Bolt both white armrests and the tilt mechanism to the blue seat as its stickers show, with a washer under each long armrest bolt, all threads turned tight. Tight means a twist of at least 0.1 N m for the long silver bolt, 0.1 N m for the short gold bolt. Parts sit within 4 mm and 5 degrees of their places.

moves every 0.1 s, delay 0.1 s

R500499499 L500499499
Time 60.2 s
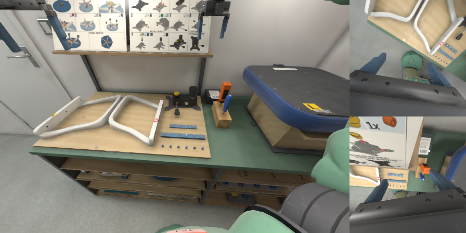C541 R544520427500600500597500525110e636487341 L408517348500600500597500525110e329482251 E486540

B500502495
B500508483
R500498498 B500515467
B501521452
B501525441
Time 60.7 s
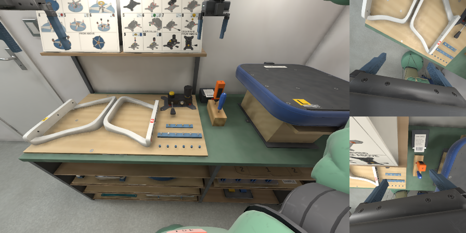C541 R544520426500600500597500525110e636487341 L408517348500600500597500525110e329482251 E486540

B501528434
B502529433
B502529434
B501525443
B500519454
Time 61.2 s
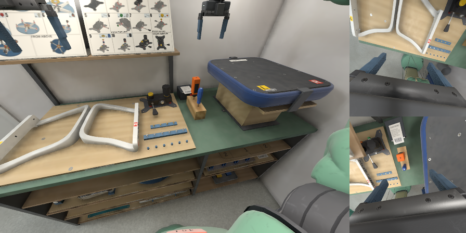C541 R544520427500600500597500525110e636487341 L408517348500600500597500525110e330482251 E486540

B500512470
B500505487
hold
hold
hold
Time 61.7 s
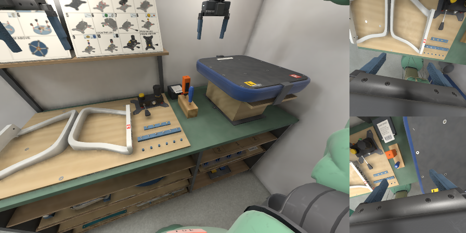C541 R544520427500600500597500525110e636487341 L408517348500600500597500525110e329482251 E486540

hold
hold
E506502
E521506
E535510
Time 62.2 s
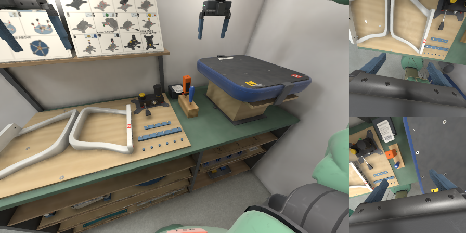C541 R549520425500600500597500522110e639486338 L411517350500600500597500522110e330482256 E487541

E535510
hold
hold
hold
hold
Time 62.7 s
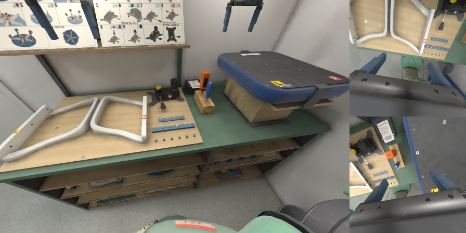C543 R572519418500600500599500510110e651486321 L426516361500600500599500510110e334482277 E494543

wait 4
R498500498500501501500
R494501498499502503500
R490503497499502504500
R486505496499503506500
R482506494498505508500
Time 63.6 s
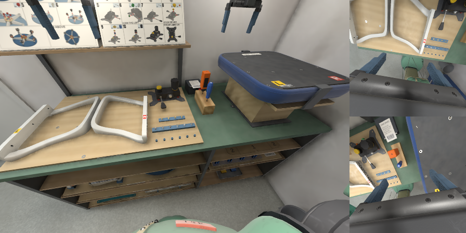C543 R568521418494600498600506507110e651488322 L426516361500600500599500510110e334482277 E494543

R478507493496506510500e497506508
R474507492495508511500e497506508
R470507490494509513500e498509509
R467507489493510514500e499511510
R465506487491512516500e499513511
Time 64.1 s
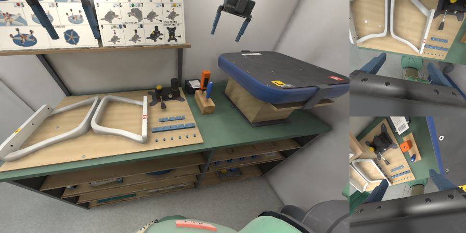C543 R554526413472596491596527490110e652491324 L426516361500600500599500510110e334482277 E494543

R463504486489514517500e500514510
R461501485486515518500e500515510
R459499483483517518500
R459495483480518519500
R460491483477518519500
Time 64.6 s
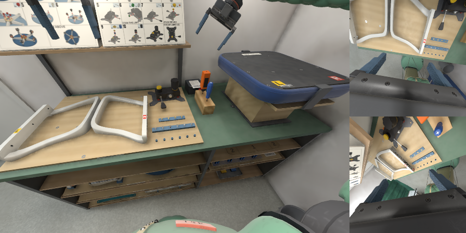C543 R533526406439577480575547453110e654499326 L426516361500600500599500510110e334482277 E494543

R462488484474519519500
R463484485470520518500
R466482487466520518500
R470479490463520518500
R475478495460519517500
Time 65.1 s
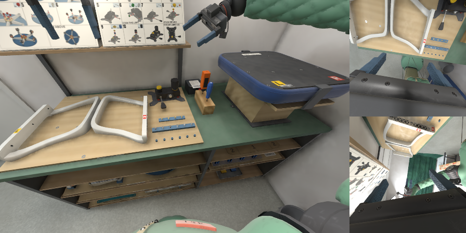C543 R514518399411538475535523409110e657508328 L426516361500600500599500510110e334482277 E494543

R479478499456518516500
R483478503452517515500
R487481507450515514500
R491485511447514514500
R495492515445512514500e504528506
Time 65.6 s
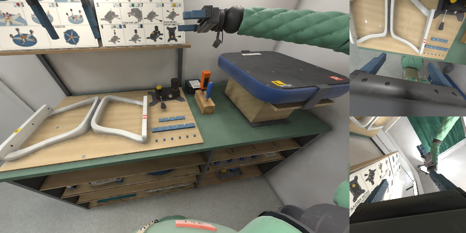C543 R505509402401495491510444418110e660518330 L426516361500600500599500510110e334482277 E494543

R499498517444511514500e504528505
R502505518443509513500e505527503
R503511518441508512500e504523502
R502514515443508511500
R502515512444509510500
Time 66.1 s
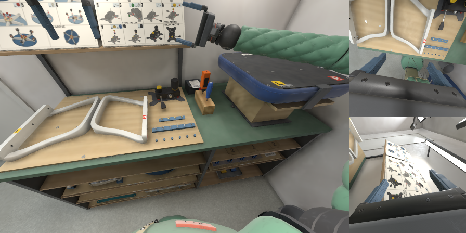C543 R505513412405480525522403508110e663530329 L426516361500600500599500510110e334482277 E494543

R501515506448509507500
R500515500451509505500
R500516494453509503500e501490497
R501520488455510502500e500487497
R501523482456510501500e500487497
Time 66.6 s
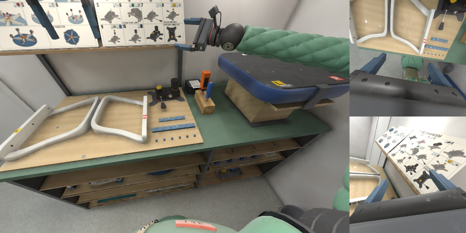C543 R506523412413507548538448577110e666529327 L426516361500600500599500510110e334482277 E494543

R502525476457511500500e499489498
R504527472459511499500e500489497
R506526468461511498500
R508526465464511497500
R509526461465512495500
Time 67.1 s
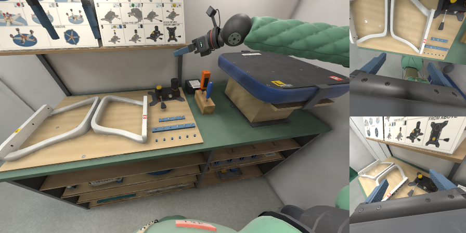C543 R509538396424546545556512582110e667524323 L426516361500600500599500510110e334482277 E494543

R510524459467511494500
R512521458469511493500
R513519458472511492500
R514517457474510491500
R514515459477509491500
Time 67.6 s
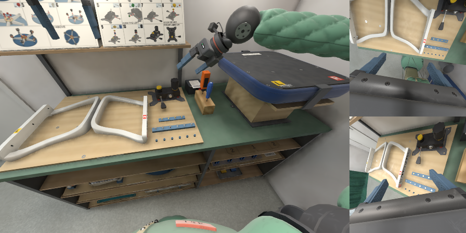C543 R516550374440576526575542552110e668521321 L426516361500600500599500510110e334482277 E494543

R514512462479509491500
R514509465482508491500
R514507467484507491500
R513505470486506492500
R512503475489506493500
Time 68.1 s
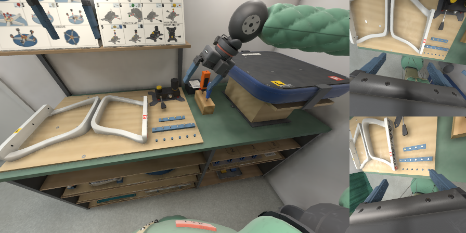C543 R524555356456590506588541525110e669518319 L426516361500600500599500510110e334482277 E494543

R511503478491505493500
R509502481492504494500e498503504
R507501485493503495500e499503504
R506500489495502496500
R503499493
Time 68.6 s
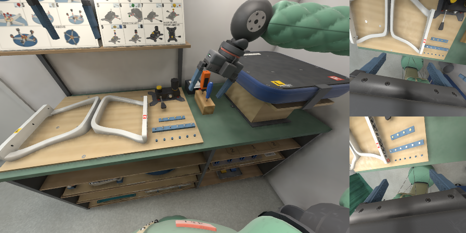C543 R529557347465594496593535513110e669518318 L426516361500600500599500510110e334482277 E494543

R501499496499500499500
hold
hold
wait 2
R500498498
hold
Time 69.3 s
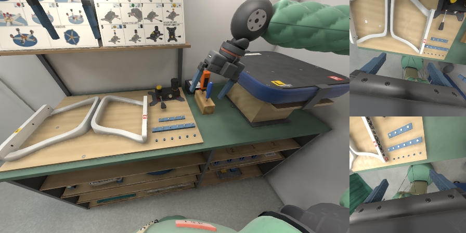C543 R529557346466594495593534512110e669518318 L426516361500600500599500510110e334482277 E494543

R500498498
hold
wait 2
R500497499 L500498499
R500494499e499497503 L500495499e502496505
R500490499e499492503 L500490499e502491505
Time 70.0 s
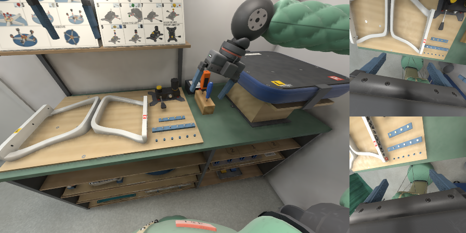C543 R529556346466594495593534512110e669517318 L426516361500600500599500510110e334481277 E494543

R500486499e499488503 L500485498e501487505
R500482499e499484503 L500482498e501483505
R500478499e498480503 L500479499e502479505
R500475499e498479503 L500475499e502478505
R500471499e498478503 L500471499e503477505
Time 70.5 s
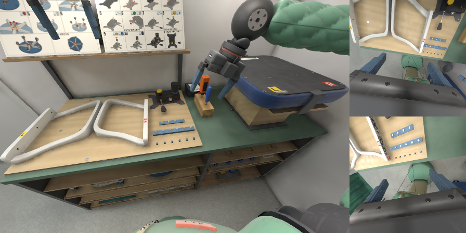C543 R529556346466594495593534512110e669517318 L426516361500600500599500510110e334480277 E494543

R500473498e498478503 L500473498e503478505
R499476498e498479503 L500476498e502479504
R499479499e498481503 L499478499e502480505
R500478499e498481503 L499478499e502480505
R500479499e499481503 L500479499e502480505
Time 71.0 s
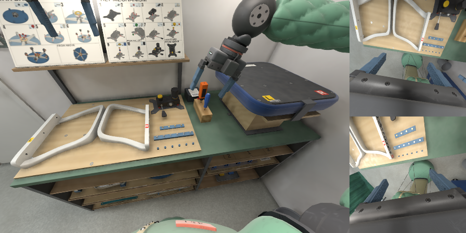C543 R529555346466594495593534512110e669516318 L426514361500600500599500510110e334480277 E494543

R500481499e499482503 L500480499e502481505
R500479499e498481503 L500479499e502481505
R500478499e498481503 L500479498e502481505
R500479499e498481503 L500479498e502480505
R500480498e499482503 L500479499e502480505
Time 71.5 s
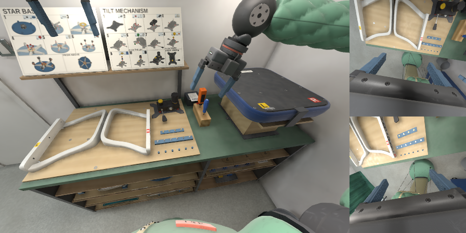C543 R529554346466594495593534512110e669516318 L426515361500600500599500510110e334480277 E494543

R500478498e498482503 L500478499e502480506
R500478499e498481503 L500479499e502481505
R500479499e498481503 L500480498e502481505
R499480499e498482503 L500480498e501481505
R499479499e498481504 L499478499e502480505
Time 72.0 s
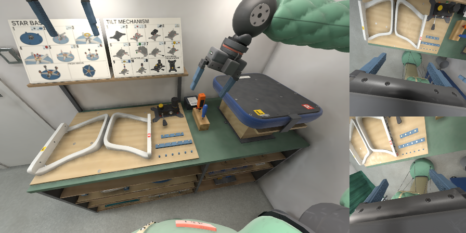C543 R529555346466594495593534512110e669516317 L426515361500600500599500510110e334480277 E494543

R500478499e498481503 L499478499e502480505
R500479498e499481503 L500479498e502480506
R500479498e499481503 L500479498e502480506
R500478499e498481503 L500478499e502480506
R500478499e498481503 L500478499e502480506
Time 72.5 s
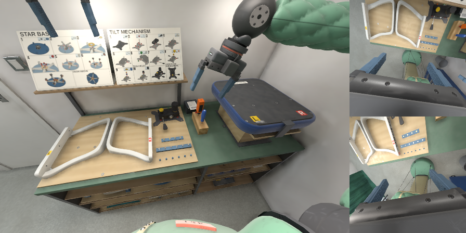C543 R529555346466594495593534512110e669516317 L426515361500600500599500510110e334480277 E494543

R500478499e498480503 L500478498e502479505
R500477499e498480503 L500477498e502479505
R500479498e498481503 L500479498e502480506
R499481498e498481504 L500481499e502480506
R499484499e498483504 L500485499e501481506
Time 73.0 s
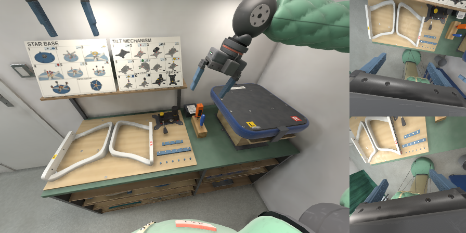C543 R529555345466594495593534512110e669517317 L426515361500600500599500510110e334480277 E494543

R500488499e499488503 L500488498e501486505
R500492499e499493503 L500492498e502492505
hold
hold
hold
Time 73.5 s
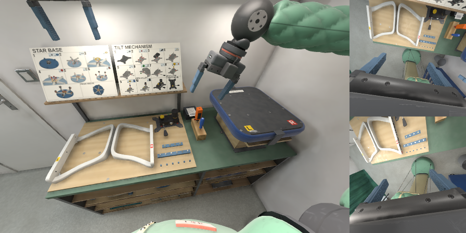C543 R529557346466594495593534512110e669518317 L426517361500600500599500510110e334482277 E494543

R500498498
L502499498500499499500
L506501497499498497500
L510502496499497494500
L514503495498495492500
L518504494497494491500e501502506
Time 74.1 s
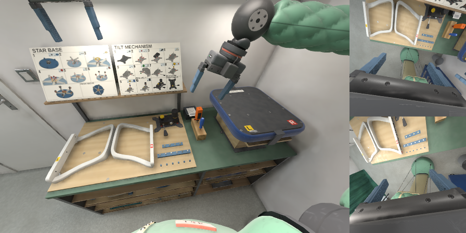C543 R529557345466594495593534512110e669518317 L430518360506600499599494514110e333483277 E494543

L522505493496492489500e502502506
L526504491495490487500e500504506
L529504490493489485500e499507507
L532502490492487483500e499507507
L533500490490485482500e498508507
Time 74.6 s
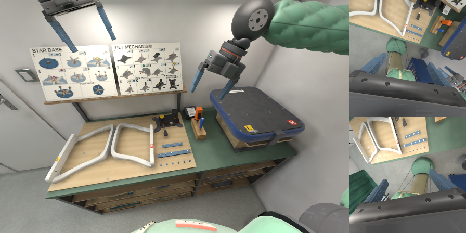C543 R529556345466594495593534512110e669518317 L443521356530595492591474532110e332485278 E494543

L536497489487483481500e498509508
L537494489484481480500e498510508
L538491491481479479500e497511508
L537487493478477479500e497511509
L535485496475475479500e497512509
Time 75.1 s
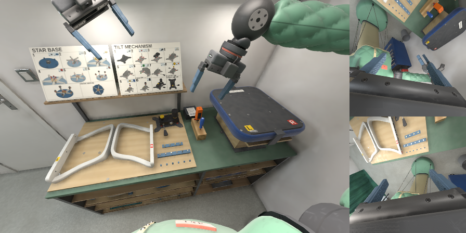C543 R529556345466594495593534512110e669518317 L463518352565574484561462570110e330489280 E494543

L532483500472474479500e497513509
L529482506469474479500e497514510
L525483511466473480500
L521484517462472480500
L516486522459473480500
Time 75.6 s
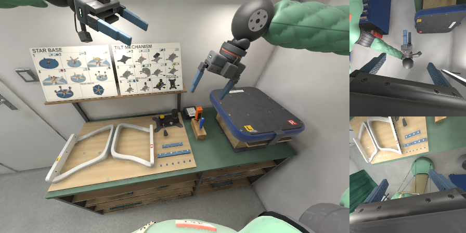C543 R529557345466594495593534512110e669518317 L479510356593537492508500600110e328495282 E494543

L510491526457473481500
L505496530455473481500
L500501533454473480500
L496509534454475481500
L491517535453475481500
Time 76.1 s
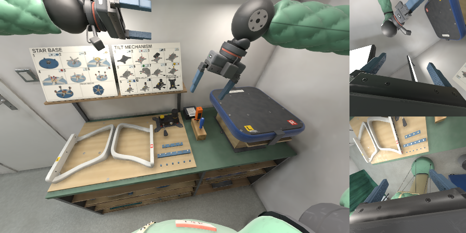C543 R529557345466594495593534512110e669518317 L483509372597508524479577560110e327502285 E494543

L487525533452474481500
L483532530452474481500
L480540527452474481500e498518510
L478546521454474482500e499515509
L477552514455472483500e500513509
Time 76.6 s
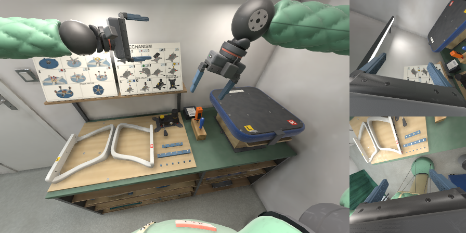C543 R529557345466594495593534512110e669518317 L474527389579515560506595469110e325511288 E494543

L476555506457472484500e500512508
L475559499457472485500
L476558493460472487500
L476558485462472489500
L476557479463472491500
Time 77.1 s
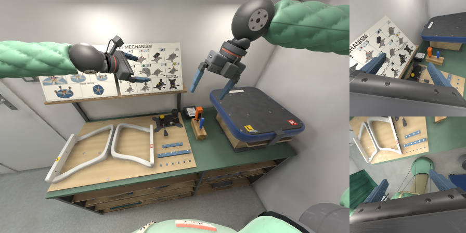C543 R529557345466594495593534512110e669518317 L461558390552550569557540428110e323518290 E494543

L477553473465473494500
L478548468468474496500
L479543465471474498500
L480540462472475500500e501509507
L482535461474477501500e501510507
